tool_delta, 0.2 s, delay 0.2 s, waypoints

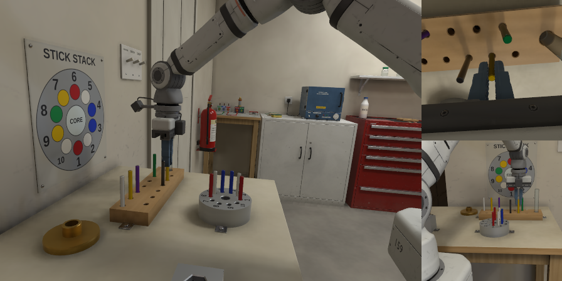R -108 199 669, 0 100 0, 14 0 99, 8. Camera 283, 1 20 98, 100 -5 0

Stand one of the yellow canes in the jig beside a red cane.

R499500487500500500492
